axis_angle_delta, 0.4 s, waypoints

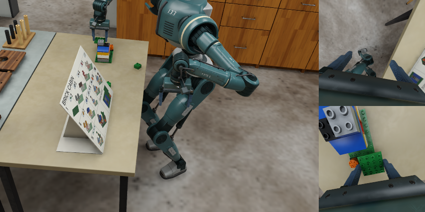R 358 -357 833, 1 0 -100, 92 -38 1, 63. L 249 419 924, -1 0 -100, 92 -40 -1, 110. Base. Camera 819 1332 1802, -37 -67 -64, -91 40 10

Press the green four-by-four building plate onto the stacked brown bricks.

right position: 0.0 0.1 -1.5; gripper: 5.3
base: 0.0 0.0 0.0
